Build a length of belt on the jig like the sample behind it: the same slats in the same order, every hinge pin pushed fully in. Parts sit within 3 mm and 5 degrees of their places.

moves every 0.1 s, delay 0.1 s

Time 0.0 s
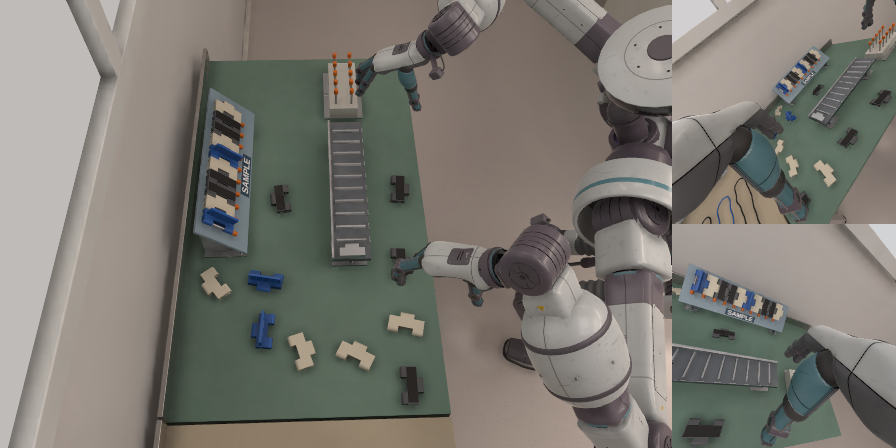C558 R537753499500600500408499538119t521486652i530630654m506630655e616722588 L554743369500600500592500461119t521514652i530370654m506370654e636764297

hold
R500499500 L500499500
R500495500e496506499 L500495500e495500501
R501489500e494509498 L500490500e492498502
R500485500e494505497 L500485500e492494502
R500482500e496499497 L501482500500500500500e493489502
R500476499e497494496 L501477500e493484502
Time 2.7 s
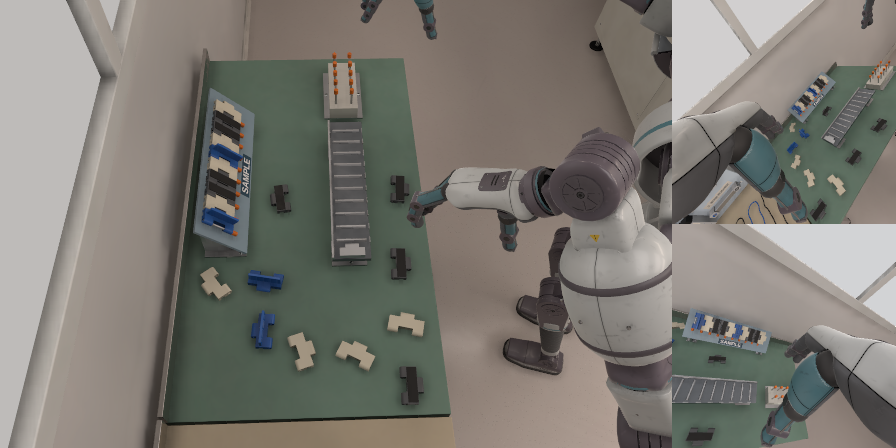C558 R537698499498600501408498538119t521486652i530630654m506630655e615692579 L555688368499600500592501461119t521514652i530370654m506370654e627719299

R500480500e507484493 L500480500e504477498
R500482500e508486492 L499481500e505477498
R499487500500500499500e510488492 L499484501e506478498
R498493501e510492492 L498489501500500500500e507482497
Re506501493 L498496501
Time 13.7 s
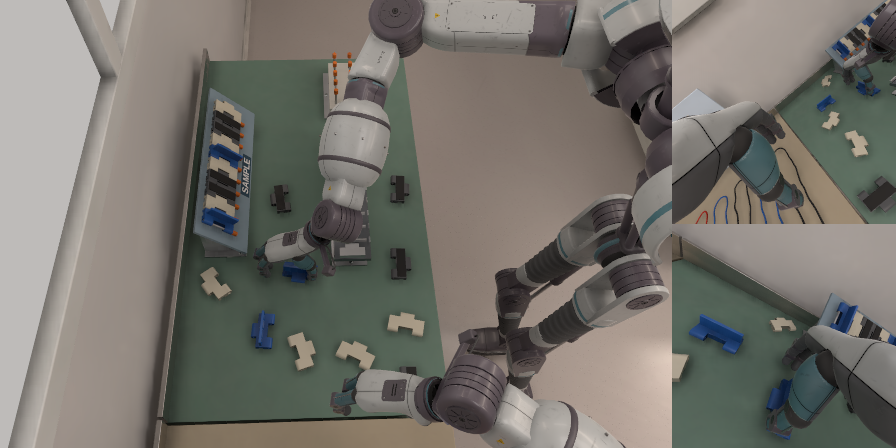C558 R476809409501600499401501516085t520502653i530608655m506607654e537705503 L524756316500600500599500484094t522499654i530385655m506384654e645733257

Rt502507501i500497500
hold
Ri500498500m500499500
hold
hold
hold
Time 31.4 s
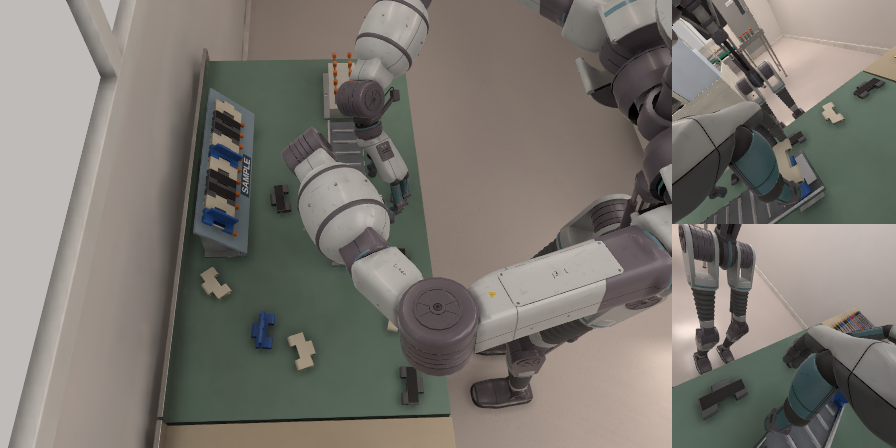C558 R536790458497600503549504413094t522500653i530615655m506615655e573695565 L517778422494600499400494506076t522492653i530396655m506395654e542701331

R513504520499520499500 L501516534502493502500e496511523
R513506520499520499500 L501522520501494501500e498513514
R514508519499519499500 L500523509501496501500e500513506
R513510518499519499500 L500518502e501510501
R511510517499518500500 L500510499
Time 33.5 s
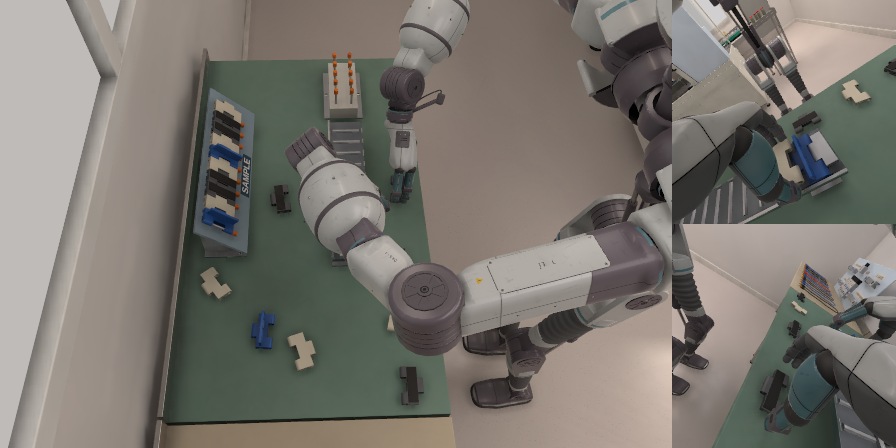C558 R548805474500600501494501400094t522500653i530615655m506615655e602699583 L516790433492600500400492496076t522492653i530396655m506395654e540709341

R500516501t500511500i500490500m500489500e493504496 L498504500
R500509500t500503500i500498500m500499500 L498503500
R500504500t500515500i500491500m500496499 L499503500
Rt501530497i500483499m500492498 L500504500
Rt502539495i500476498m500489499 L501505500
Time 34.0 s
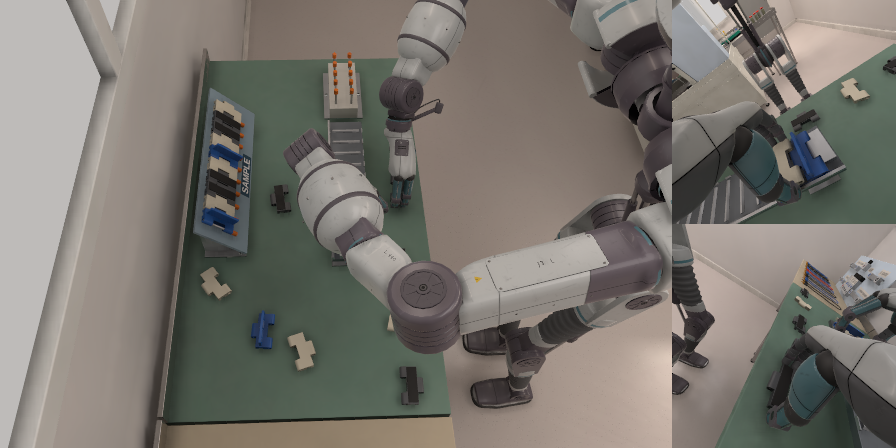C558 R548812474500600500494500400079t522508653i529607655m506607654e599701582 L515792433492600499400492496076t522492653i530395655m506395654e540710342

Ri500476498m500488499 L500505500
Rt502537494i500474497m500485498 L500503500
Rt502535495i500475498
Rt502533496i500476498m500486499
Rt502531496i500479498m501487499
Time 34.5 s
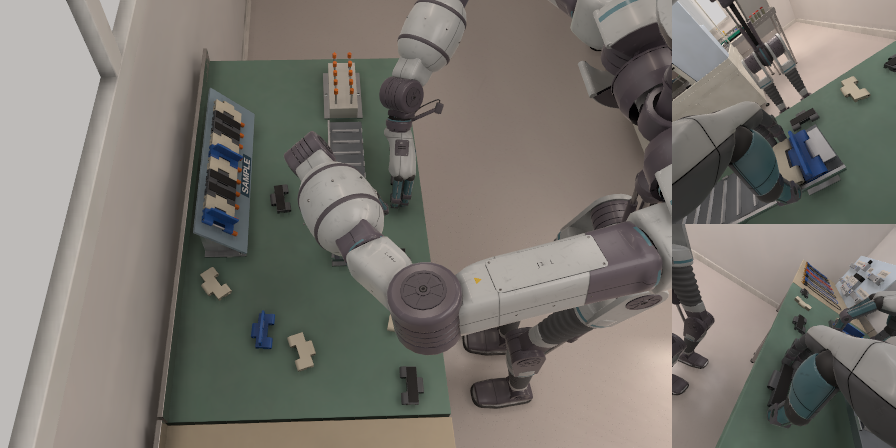C558 R548812474499600500494500400076t522510653i530606655m506607654e599701582 L515794433492600499400492496076t522492653i530395655m506395654e540711342

Rt502529496m501488499
Rt501528497i500480499
Rt501527497i500481499m500489499
Rt501526497i500482499
R501502501m500490499 Lt500481499i499513499m501507499
R501500501 Lt500494500i500504500m500502500
R500497501 Lt500501500i500499500m500499500
R499491500500498500500
R497485498500495500500 L500499500i500499500m500499500
R496482496501492500500 L500496500t500501500i500499500m500499500
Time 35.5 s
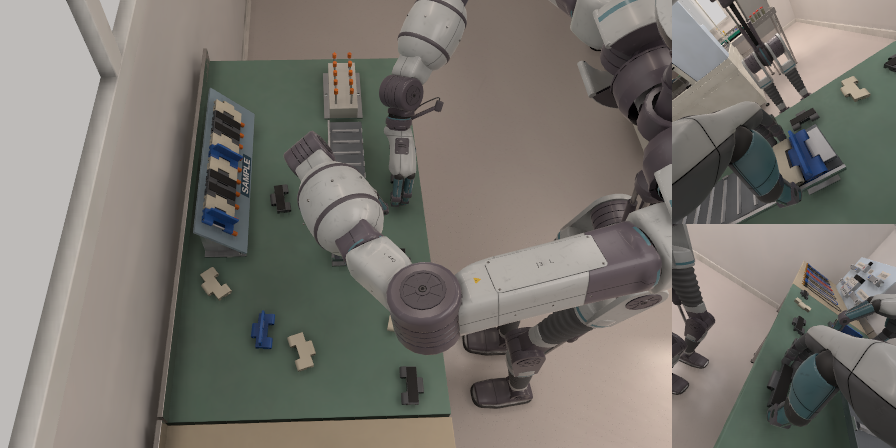C558 R548810474499600500496500400076t522510653i530606655m506607654e600701582 L515794433492600499400492496080t522494653i530394655m506393654e540711342

R494481494501489500500 L500492499500499500500t500502500i500497500m500497500
R491482492501485500500 L501484497500497500500t500506500i500492500m500493500e500490492
R489484491501483500500e477495488 L503478493501495500500t500506500i500492500m500492500e501487486
R489485490501482500500t501525498i499483499e475495486 L505476485501491499500t500504500e505487474
R489485490501481500500e475495486 L508479476501488499500t500501500m500498500e509490464
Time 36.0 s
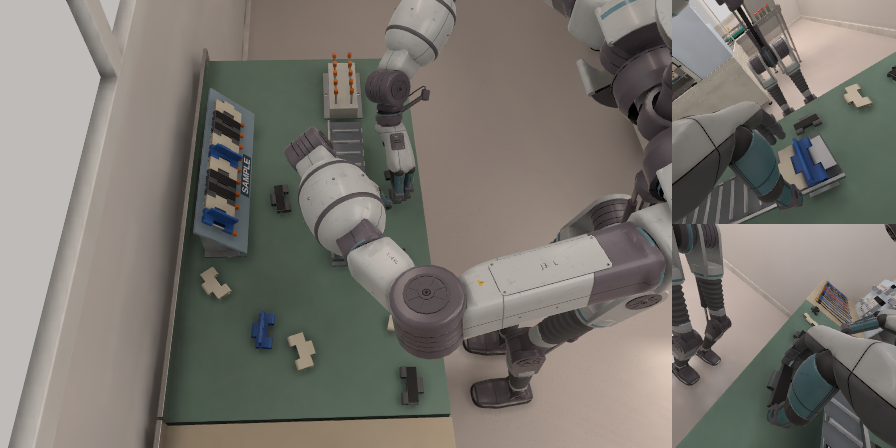C558 R544801471498600501520502402076t522510653i530606655m506607654e594698579 L516786432492600499401492491093t521500653i530386655m506386654e540707339

R490486489501481500500e475497485 L511485466501484499500e514494453
R489486489501481501500e475497484 L513491460501481499500t500499500e520497446
R489485490501481501500e475496483 L514496457501480498500e525499443
R489485490501481501500e475495482 L515499456501480498500e529500444
R489487490502481500500e474496481 L515501455501480498500e532500444
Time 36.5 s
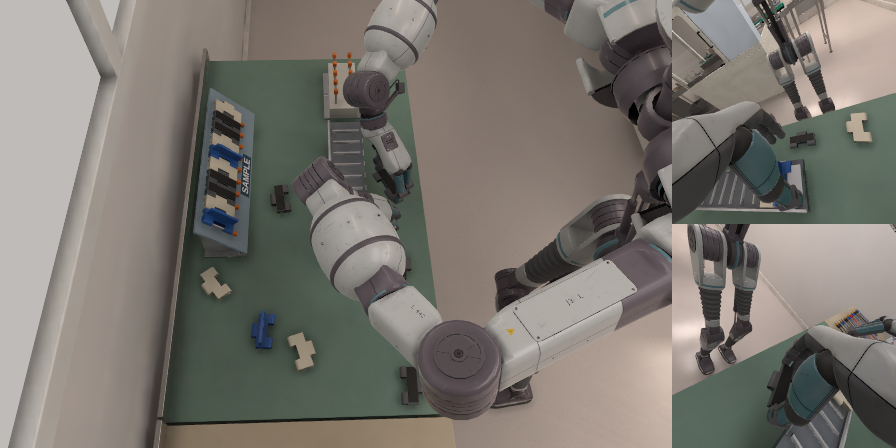C558 R539793466496600502550503413076t522510653i529606655m506607654e582696571 L522780415493600498407493464094t521500653i530385655m506385654e549704315

R487489490502481500500e474496479 L515500455501480499500e535498445
R487492489501481500500e473497477 L515500455501480499500e538498448
R486495488501481501500 L515500456501480499500e541498450
R485497487501481501500 L515500456502480499500e544498453
R485499486502482501500 L515502456502480498500e546498455
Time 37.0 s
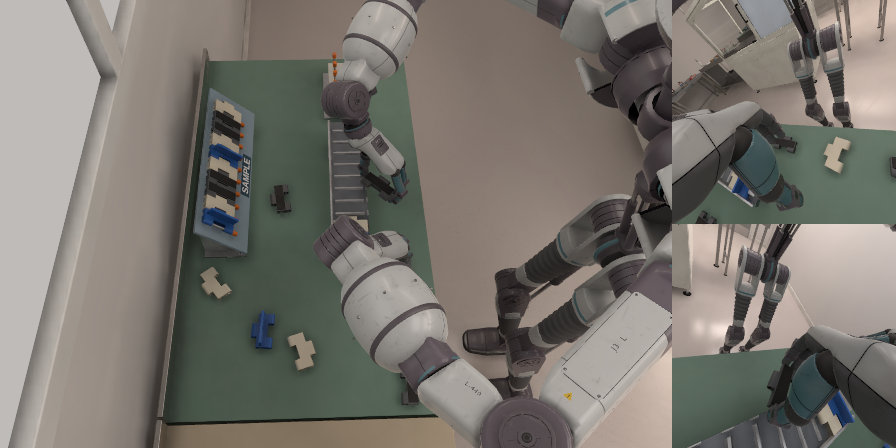C558 R531788460494600502578505438076t522510653i529606655m506607654e569695561 L531780390495600497429495430094t521499653i530385655m506385654e567703288

R484499486502482501500 L514503456501480499500e547497459
R484500486501481501500 L514508457501480499500e548499463
R484499487501481501500 L514512458501480499500e549499466
R485499487501481501500 L514516459501480499500
R485498487502481501500 L515519460501480499500
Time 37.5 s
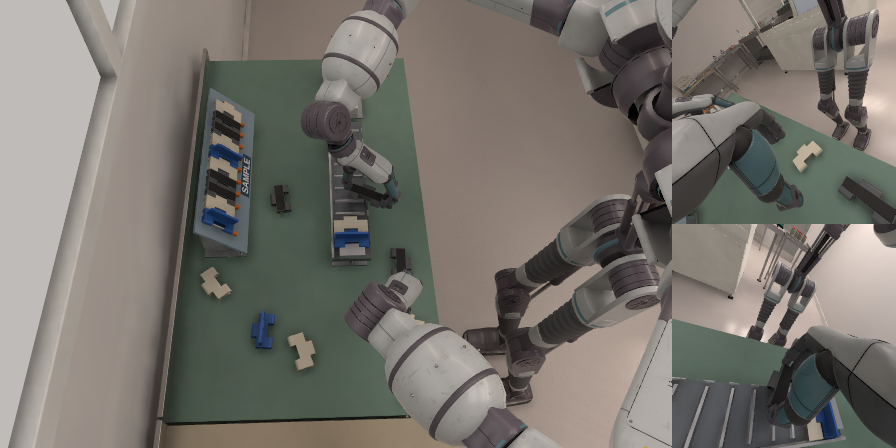C558 R523788453493600501594507468076t522510653i529606655m506607654e556695546 L538784367498600498459498409094t521499653i530385655m506385654e593701267

R485497487502481501500 L514520460501480499500
R486497488501483501500e483495473 L513520461501481499500
R488499489501485501500 L512521463501482499500
R491501491501488501500 L510519470501485500500
R495504493501492501500 L508517477500488500500
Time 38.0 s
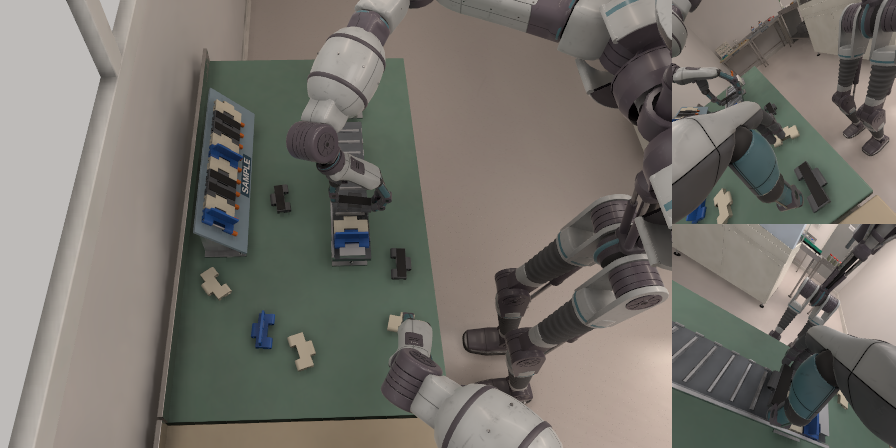C558 R517787447491600500600509496076t522510653i529606655m506607654e547694532 L545793349500600499489499401094t521499653i530385655m506385654e617702255

R497506496501496500500 L505513486500492500500
R498505499 L502508493
R499503500500500500500 L501504497500499500500
hold
hold
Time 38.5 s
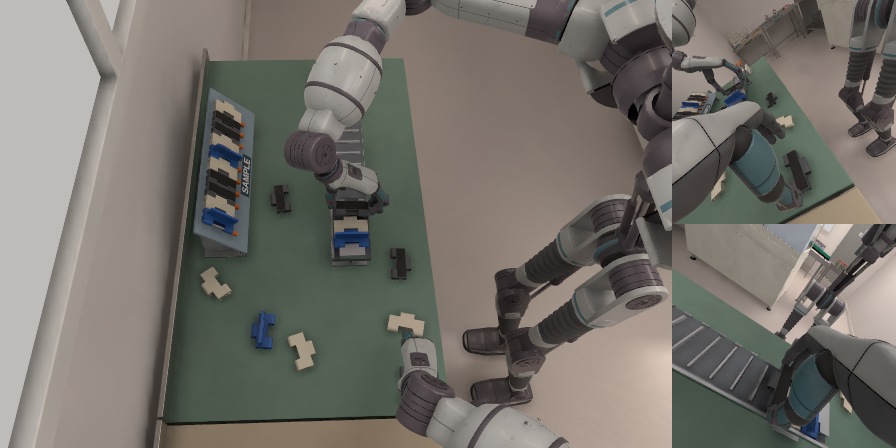C558 R515789445491600500600509504076t522510653i529606655m506607654e545695528 L547799342501600500502500400094t521499653i530385655m506385654e625702253

hold
hold
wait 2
R500503499 L500504500
R500505498 L500509500500501500500
R500506498 L500518499e493503502
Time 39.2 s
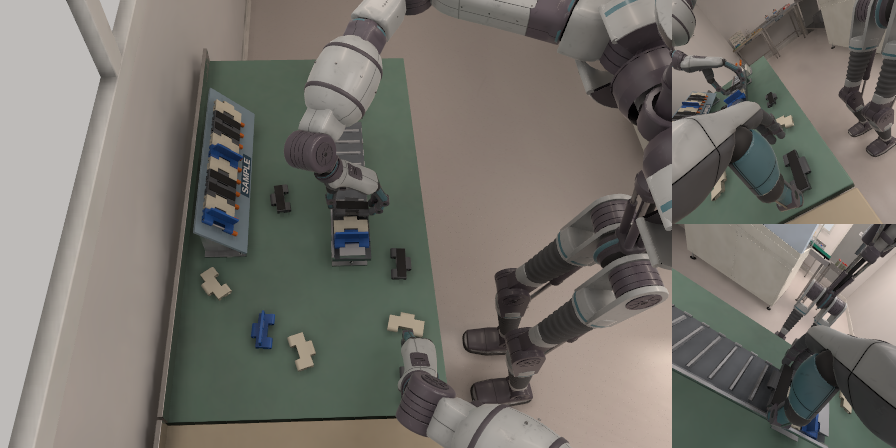C558 R515789445491600500600509504076t522510653i529606655m506607654e545695528 L547800342500600500502500400094t521499653i530385655m506385654e625702253

R499504499500499500500 L500523499500501500500t500498500i500502500m500502500e491504503
R498504500 L500525499500501500500t500495500i500505500m500505500
R497503500 L500522500t500491500i500508500m500509500
R498504500 L501516500t500489500i500510500m500510500
R500504500 L500510500t500495500i500503500m500501500
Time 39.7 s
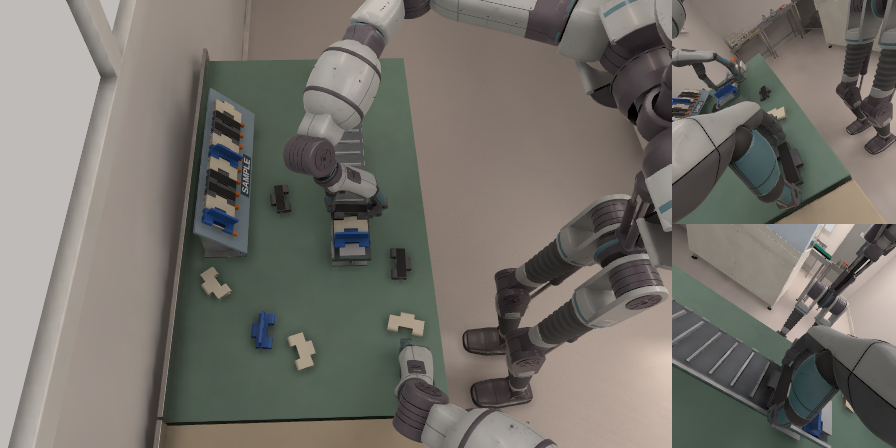C558 R514791445491600500599509505076t522510653i529606655m506607654e544697527 L547811342501600500500500400085t521495653i530390655m506390654e621705255

R501504501 Lt501484500i500509500m500504500
R501504501 Lt501470497i500518499m500509499
R500503500 Lt502461495i500524498m500512499
Rt501527497 Lt502463495
Li499526497m500515498
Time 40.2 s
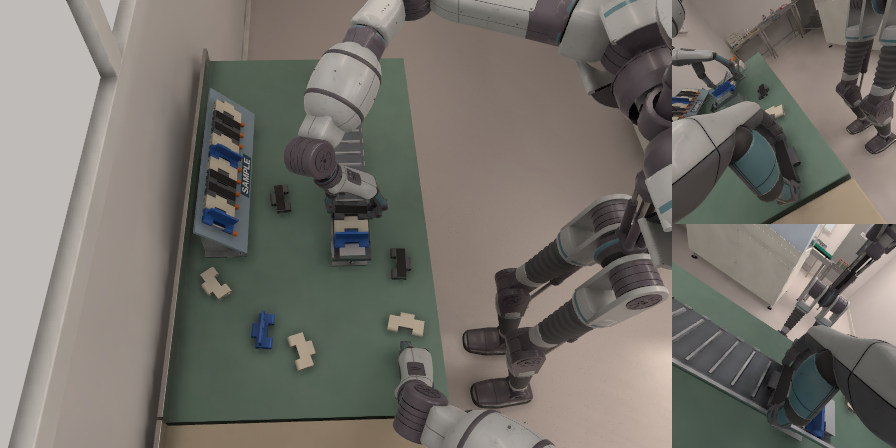C558 R514793445491600500599509505076t522510653i529606655m506606654e544698527 L547812342500600500500500400076t521489653i530393655m506393654e620706255

Lt502466495i499524498m500514499
Lt502468496i499522498m500513499
Lt502470496i500521498m500512499
Lt502471497i500519499m500511499
Lt502472497
Rt501520499i500487500m500493500 Lt501474497i500518499m500510499
Rt500507500i500496500m500498500 L500501499i500517499
Rt500499500i500501500m500501500 L500497500
L499490504500498500500t502475498
R499499500i500501500m500501500 L497482511500496500500
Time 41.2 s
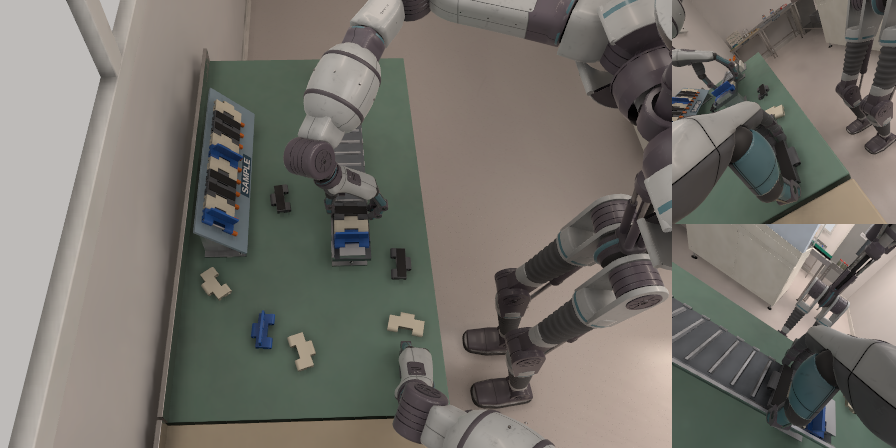C558 R514793445491600500600509505079t522508653i529607655m506607654e544698527 L547812342501600500500500400076t521490653i530394654m506393654e620706255

R500496500t500499500i500501500m500501500 L494476520500492501500
R499492500500501500500t500498500i500503500m500503500e500493500 L492474529500488501500
R496486499500503500500t500493500i500507500m500507500e500490500 L490474536501484501500
R492482498500505499500t500493500e500490499 L488474542501482501500
R485480495499508499500t500495500 L488475545502481501500
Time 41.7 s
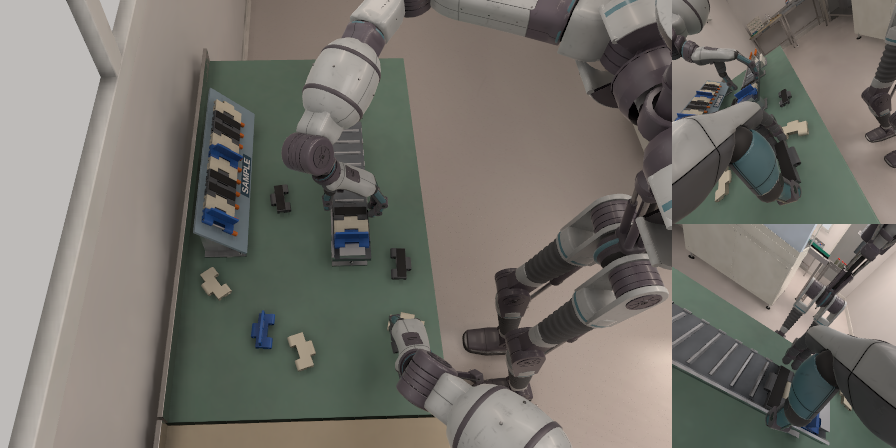C558 R513789444491600501600509502089t522503653i529613655m505613655e544695527 L543799355499600500521501402076t522490653i530394654m506394654e619703255

R478480493499512499500 L487474546502480501500
R471481491499516499500 L487475546502480501500e474499510
R467483490499519498500 L487475547501480501500
R465484489499520498500t500501500e494497488 L487478547501480502500
R465485489499520499500i501500500e494496487 L486481548501480502500
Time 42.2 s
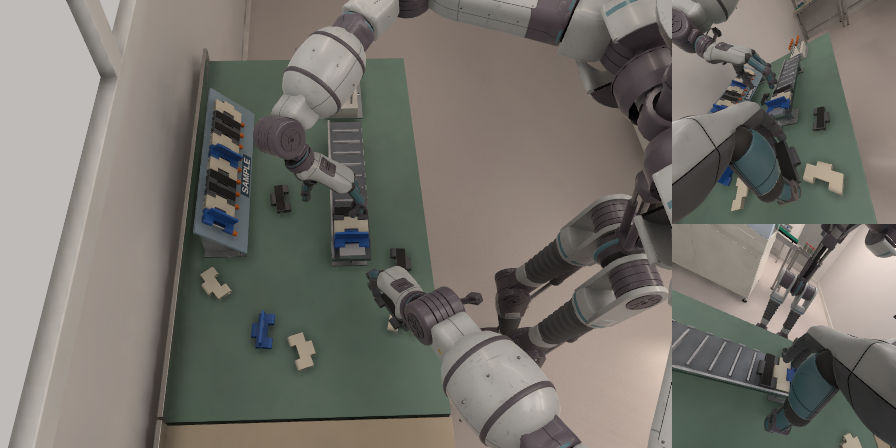C558 R500779440495600501597506476095t522500653i529615655m505615654e543693524 L536786379498600501553502415076t522490653i530394654m506394654e606703260

R465484490500520499500e495496487 L486487549501480502500
R466484490499520499500e495499487 L486492551501480501500
R466485490499520499500e495499487 L486497552501480501500
R465485490499520499500e495498487 L485499553501480502500
R466486490499519499500e495498486 L486501553501480502500t500475497
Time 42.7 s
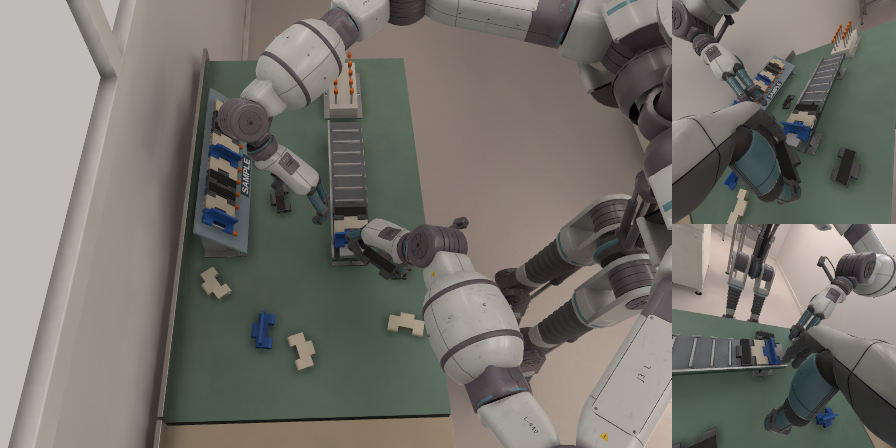C558 R482770434498600502582502443094t522501653i530615655m505615654e540692516 L529781405496600502580504440076t522490653i530394654m506394654e584712275

R469488490499518500500 L485501552501480502500
R474491491499515500500 L486500552501480502500
R480496494500512500500 L486501553500480502500e459524566
R488500497500507500500 L487503553500480501500t501476498i500516499m501509499e462521570
R494501499500504501500 L485503552500481501500e468519571
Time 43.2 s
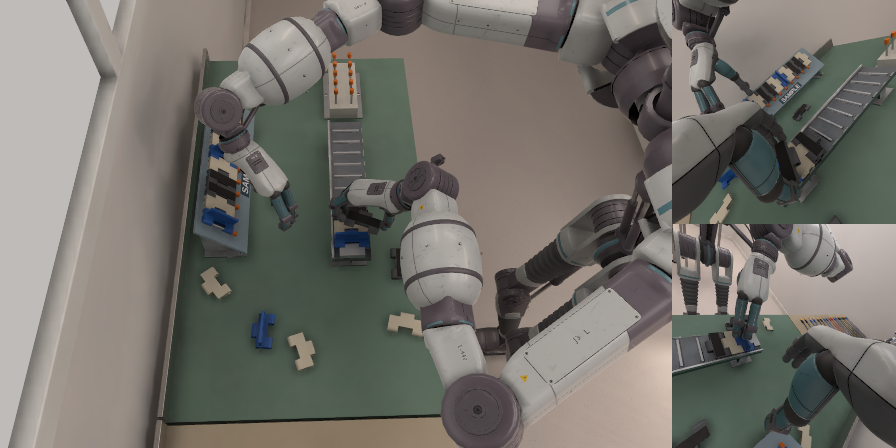C558 R469766430501600501563500423094t522501653i530615655m505615654e537692509 L521781432493600502596507471076t521490653i530394654m506394654e561726304

R498503500 L487508548500482501500t501477498i500515499e477520567
L489511542500483502500e484519561
R500500500 L493515530500487501500e491517547
L495517519499491501500
L497514509499495501500t501478499m500508500
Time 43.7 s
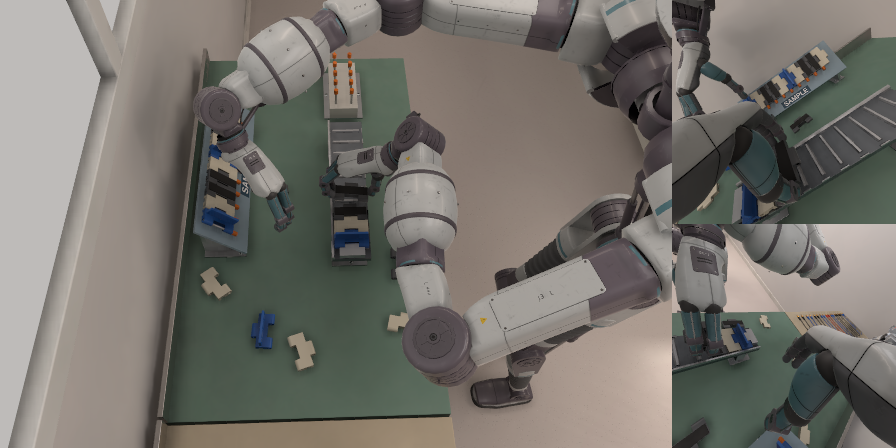C558 R468766430500600501562501421094t522501653i530615655m505615654e537692508 L514786453492600501600508499076t521490653i530394654m506393654e549735335

L499508503500498501500i499514500
hold
L500502499t501476498i499515499m500509499
Lt502473498i499517499
Lt502472497i500518498m500510498
hold
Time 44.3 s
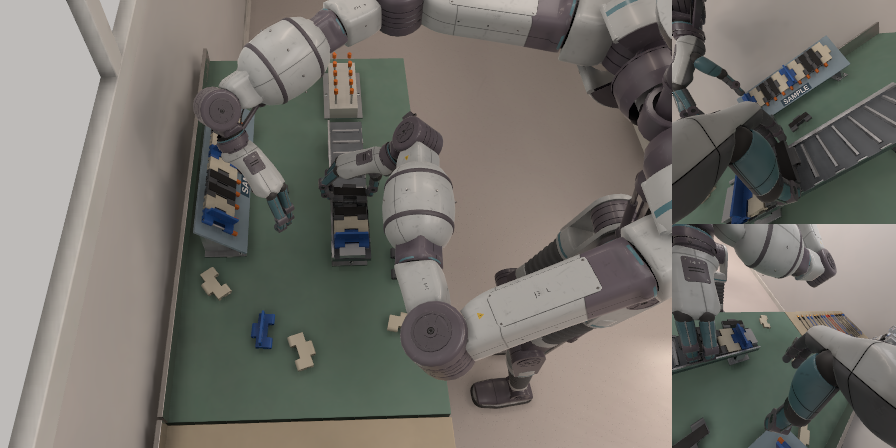C558 R468766430500600501562501421094t522501653i530615655m505615654e537692508 L514789454491600500600509503076t521491653i530394655m506394655e550739339

Li500517499
Lt502473497m500509499
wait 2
Lt501475498i499516499
Lm500509499
L502502499500499500500t501476498i499515499
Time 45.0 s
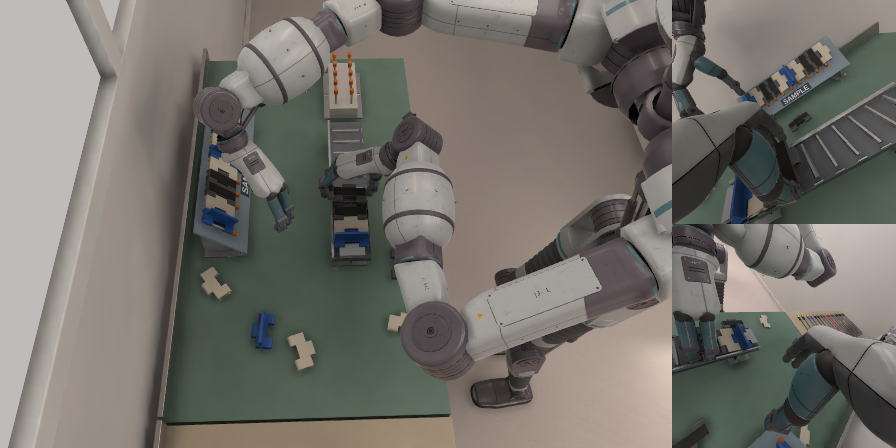C558 R468766430500600501562501421094t522501653i530615655m505615654e537693508 L514789454491600500600509503076t522490653i530394655m506394654e550739339

L504503498500498500500
L504504498
L501503499
L500504499
L499504500
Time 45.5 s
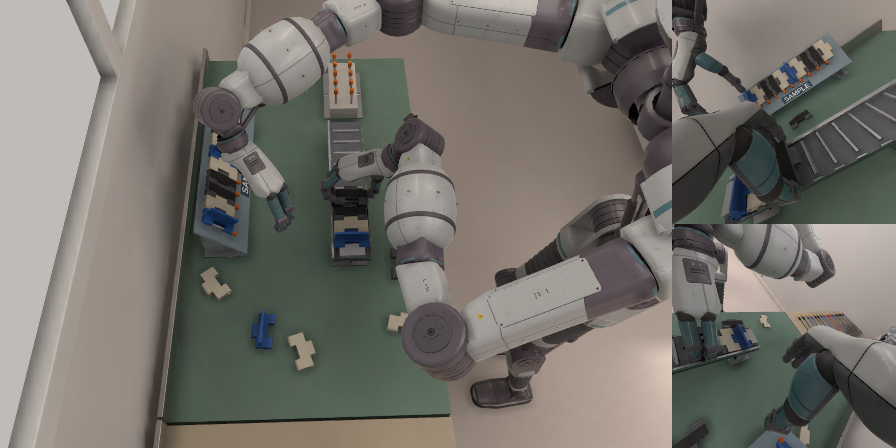C558 R468766430500600501562501421094t522501653i530615655m505615654e537693508 L515790454491600500599509504076t522490653i529394654m506394654e550740339

L498504500
L497504500
L498504500
L500504500
L501504500
